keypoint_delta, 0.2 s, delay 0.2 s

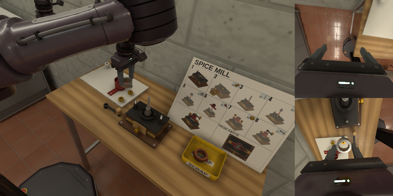R -59 446 579, 0 100 1, -63 1 -78, 49. L -452 411 852, 0 100 0, 80 0 -60, 110. Base. Camera 625, 5 69 72, 100 -7 0

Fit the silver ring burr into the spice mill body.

R575465424493500491506499506 L500500499501500501501500501 B500500500
